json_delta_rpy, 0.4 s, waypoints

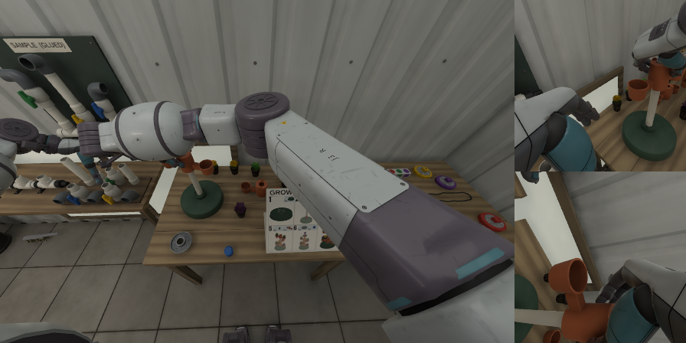R 629 272 316, 0 -67 -75, 100 0 0, 52, tips 21 21 153, 30 93 154, 5 93 154. L 613 539 281, -22 -37 -90, -87 50 0, 119, tips 22 14 152, 30 -130 154, 6 -130 154. Base. Camera 133 -3 786, 66 -2 -75, -4 -100 0

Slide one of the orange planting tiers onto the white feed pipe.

{"right": {"position": {"x": 0.1, "y": -0.1, "z": -125.1}, "rotation": {"roll": 0.0, "pitch": -0.2, "yaw": 0.2}, "grip": 0.31, "thumb": {"thumb_x": 2.3, "thumb_y": 26.1, "thumb_z": -5.1}, "index": {"index_x": -0.4, "index_y": -17.1, "index_z": -3.1}, "middle": {"middle_x": 0.3, "middle_y": -9.0, "middle_z": -2.1}}, "left": {"position": {"x": 0.0, "y": 0.1, "z": 0.6}}, "base": {"forward": -0.1, "left": -0.1, "turn_left": 0.0}}
